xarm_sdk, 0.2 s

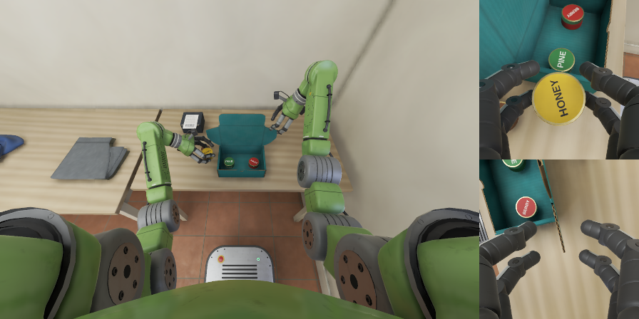R 628 -161 229, 8 37 -93, 98 -22 0, 44, tips 18 -30 146, 18 30 146, -18 30 147, -18 -30 146. L 549 141 131, 14 -73 -67, -98 -19 0, 40, tips 18 28 146, 18 -28 146, -18 -32 147, -18 31 147. Base. Head 0 56. Camera 105 0 732, 56 0 -83, 0 -100 0
right.set_servo_cartesian([627.5, -161.1, 228.6, 179.9, -22.1, 77.4])
right.set_gripper_position(298)
right.move_thumb(18.4, -30.0, 146.4)
right.move_index(18.4, 30.3, 146.3)
right.move_middle(-18.4, 30.5, 146.7)
right.move_ring(-18.4, -30.3, 146.5)
left.set_servo_cartesian([548.8, 140.9, 130.6, -179.8, -47.7, -79.0])
left.set_gripper_position(269)
left.move_thumb(18.4, 28.0, 146.2)
left.move_index(18.4, -27.9, 146.4)
left.move_middle(-18.4, -31.6, 147.1)
left.move_ring(-18.4, 31.4, 147.0)
base.move(0.0, 0.0, 0.0)
head.move(0.1, 56.1)

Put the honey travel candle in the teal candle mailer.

right.set_servo_cartesian([628.1, -161.2, 228.6, 179.8, -22.2, 77.4])
right.set_gripper_position(301)
right.move_thumb(18.4, -30.1, 146.4)
right.move_index(18.4, 30.6, 146.3)
right.move_middle(-18.4, 30.8, 146.4)
right.move_ring(-18.4, -30.9, 146.5)
left.set_servo_cartesian([540.9, 102.5, 133.9, -180.0, -48.2, -85.9])
left.set_gripper_position(271)
left.move_index(18.4, -28.5, 146.3)
left.move_middle(-18.4, -9.5, 141.1)
left.move_ring(-18.4, 8.4, 141.0)
